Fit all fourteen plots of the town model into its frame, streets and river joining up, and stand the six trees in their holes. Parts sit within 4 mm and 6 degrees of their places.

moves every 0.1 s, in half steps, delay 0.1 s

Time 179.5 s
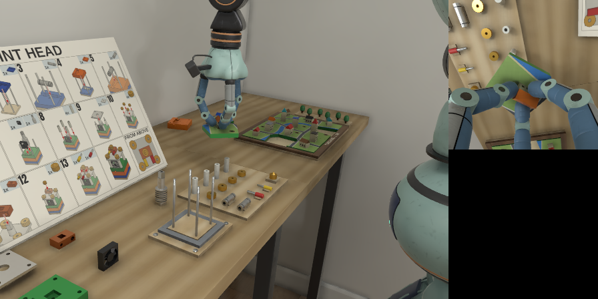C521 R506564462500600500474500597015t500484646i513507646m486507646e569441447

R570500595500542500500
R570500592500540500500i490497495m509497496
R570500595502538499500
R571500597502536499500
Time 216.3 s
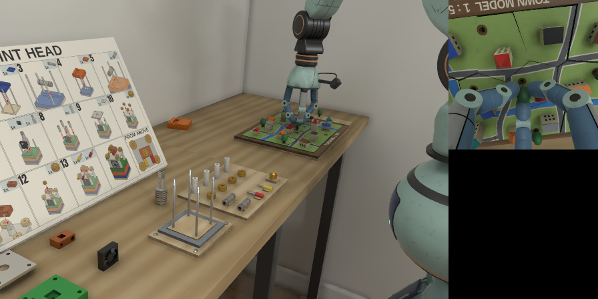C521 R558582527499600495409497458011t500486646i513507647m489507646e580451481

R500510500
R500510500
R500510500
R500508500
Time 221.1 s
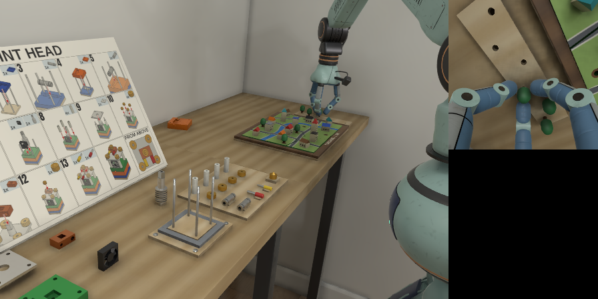C521 R585587578500600500400500500016t500485647i514508647m486508647e593473508

Rt500505500i495497500m505497500
Rt500502499i497499499m502499499
Rt500504497i493496496m506496496
Rt500506496i492495494m508495494
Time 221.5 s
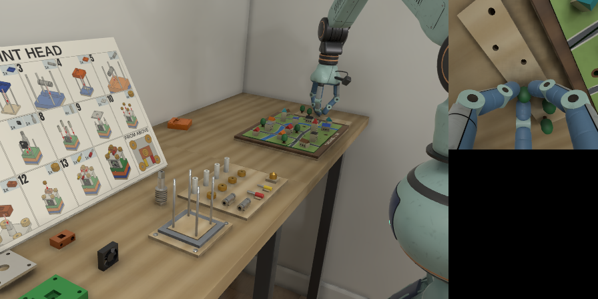C521 R585587578500600500400500500012t500487647i513507647m487507647e593473508

R500494500i493496495m508496495
R500480500i493496496
R499464496t500505498m507497497
R497446487m507496497
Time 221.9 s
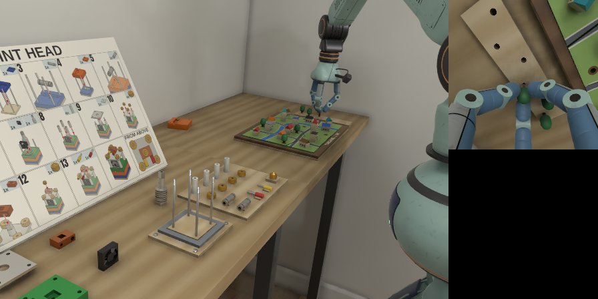C521 R585584578500600500400500500011t500487646i512507646m488507646e593472507

R494446461
R489464421
R486484395
R485494383
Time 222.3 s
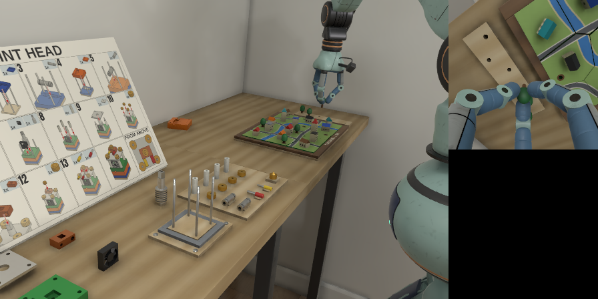C521 R583575562500600501400500501011t500487646i512507646m488507647e592457495

R485498381498500501500
R486500382
R486504388
R489508401
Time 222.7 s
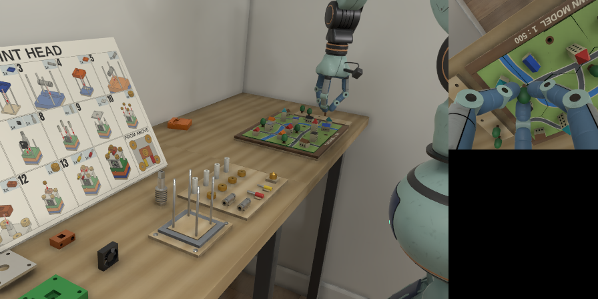C521 R579575536500600501400500501011t500487646i512507646m488507647e591446480

R491518429
R494528464
R497526490
R500514500
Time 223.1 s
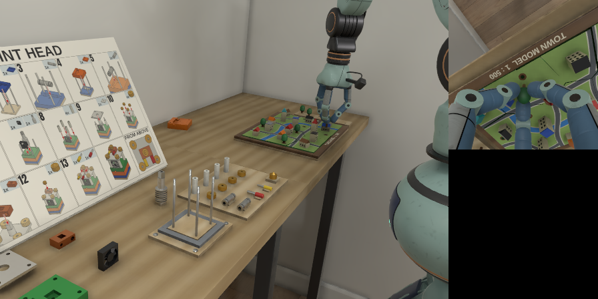C521 R578580527500600500400500501011t500487646i512507646m488507647e589445478

hold
hold
hold
R500502500
R503506500
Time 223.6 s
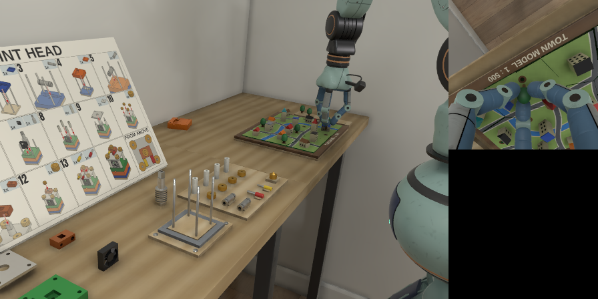C521 R578580527500600500400500501011t500487646i512507646m488507647e589445479

R504510502
R503512503
R501510502
R500510500
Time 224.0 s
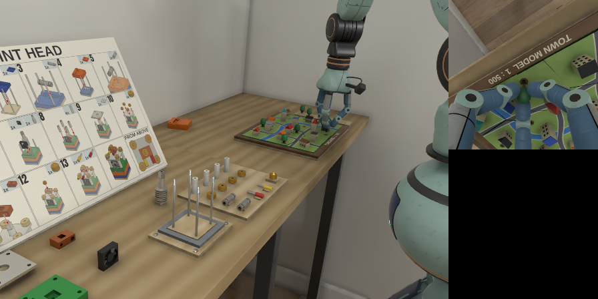C521 R579582527500600500400500501011t500487646i512507646m488507647e589447481

R499510498
R499510498
R500510500
R500510500
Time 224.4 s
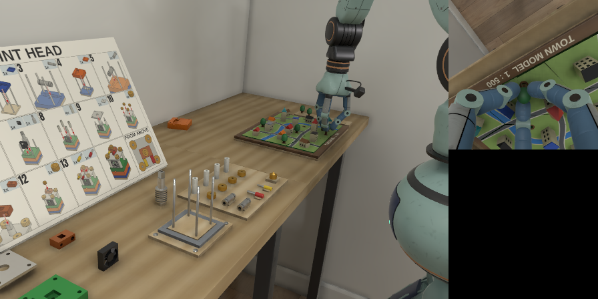C521 R578584527500600500400500501011t500487646i512507646m488507647e588448482

R500508500
R500508500
hold
R500500500
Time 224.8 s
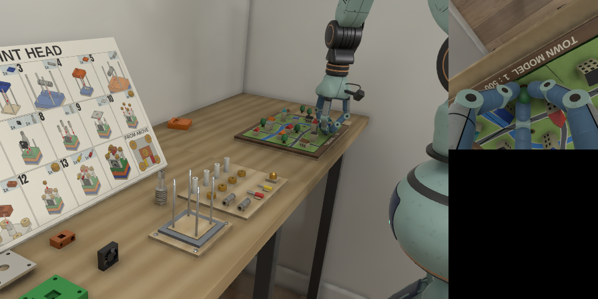C521 R578586527500600500400500501011t500487646i512507646m488507646e588449483

hold
hold
hold
Ri494496497m508497496
hold
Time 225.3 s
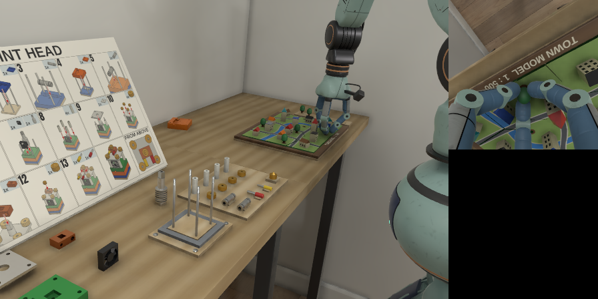C521 R578586527500600500400500501011t500487646i512507646m488507646e588449483

hold
Rt500502499i497498499m503498499
Rt500499500i500501500m499500500
Rt500497500i502501500m498501500
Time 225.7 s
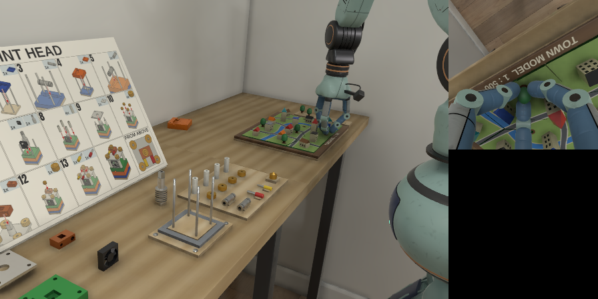C521 R578586527500600500400500501013t500487647i513507647m487507647e588449483

Rt500496500i504502500m496502500
Rt500493500i506503500m494503500
Ri504503500m496502500
hold
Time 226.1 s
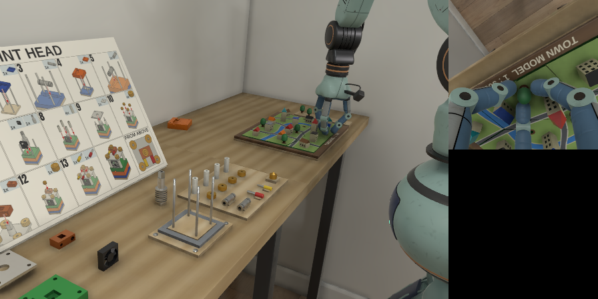C521 R578586527500600500400500501024t500480647i518510647m482510647e588449483

Rt500499500
R500490500
R500472500
R499458514500494500500
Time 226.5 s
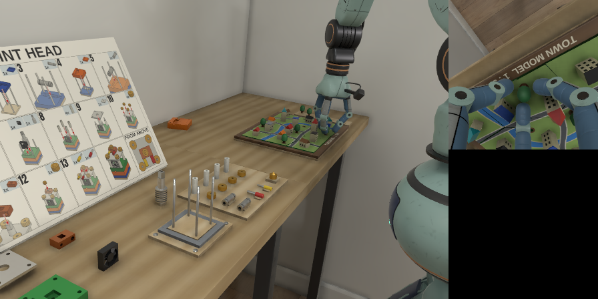C521 R578583527500600500400500500026t500479647i518511647m482510647e588447481

R498452538500486500500
R496462568500474500500
R495482589500464500500
R494498600500460500500
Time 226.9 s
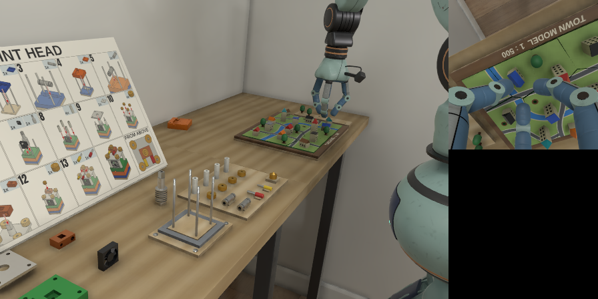C521 R578575540500600500402500482026t500479647i519511647m482510647e590448483

R494500600500458500500
R494500598502456499500
R494500600502456499500
R494504598501462502500
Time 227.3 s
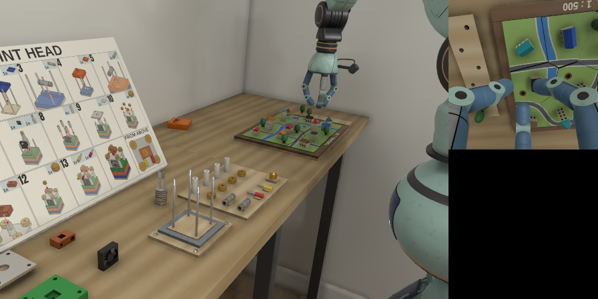C521 R577575562501600499413500451026t500479647i519511647m482510647e590459496

R496508593501468502500
R496516568503478500500
R496526537503490500500
R497522513
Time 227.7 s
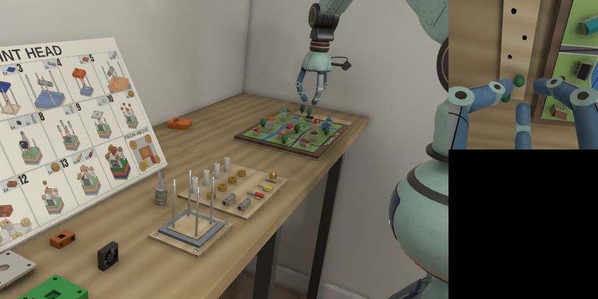C521 R576579577500600499423500437026t500479647i519511647m482510647e590471505

R500510503
R500502500500500500500
hold
hold
R500510500
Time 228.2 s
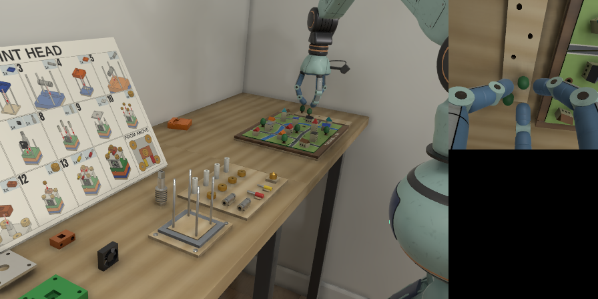C521 R576580578500600500423500436026t500479647i519511647m482510647e590471505

R500526500
R500532500
R500528500
R500520500
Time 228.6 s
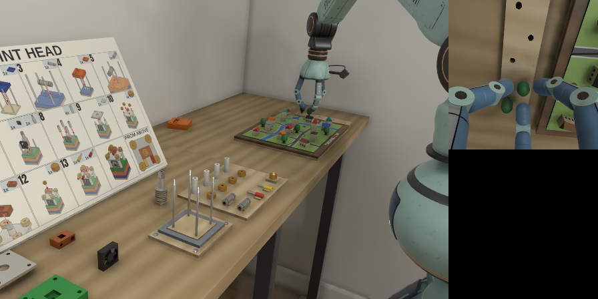C521 R576585578500600500423500437026t500479647i519511647m482510647e589474507

hold
hold
Rt500501500i499499500m501500500
Rt500505500i496497500m504498500
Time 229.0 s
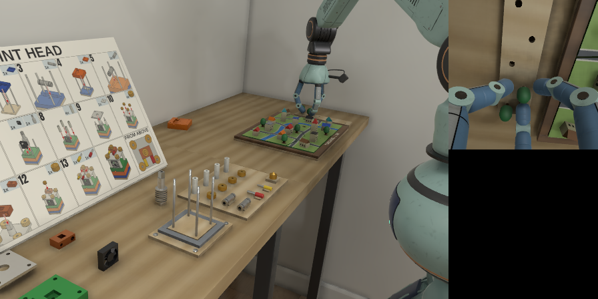C521 R576587578500600500423500437026t500479647i518511647m482510647e589475508

R500500500500498500500
Rt500505500i495497500m504497500
Rt500505500i495498500m504497500
Rt500505500i495498500m504497500
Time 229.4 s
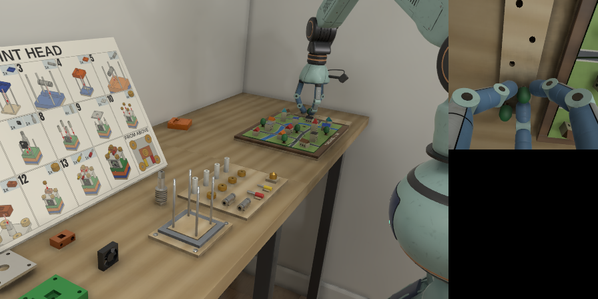C521 R576587578500600500423500436015t500485647i514508647m486508647e589475507

Rt500503500i495497500m505498500
Rt500503498i496497497m504498497
Rt500505497i492495495m508496495
R500492500
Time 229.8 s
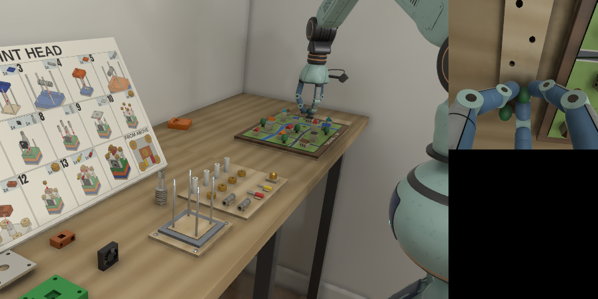C521 R576587578500600500423500436012t500486647i512507647m488507647e589475507

R500478500i493496496m507496496
R498462494500504500500
R496446485500508500500
R488448460500516500500
